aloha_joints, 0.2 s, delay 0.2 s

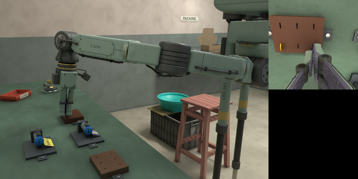R joints 15 101 90 57 87 92 125, 728 -464 866, 12 -3 -99, 29 96 0, 1. Torso joints 583. Camera 1151 275 1158, -71 -66 -25, -68 73 0
[0.258, 1.756, 1.566, 1.000, 1.519, 1.606, 2.176, 0.00, 0.583]

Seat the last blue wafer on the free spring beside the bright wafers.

[0.369, 1.742, 1.561, 0.739, 1.465, 1.703, 2.320, 0.00, 0.583]
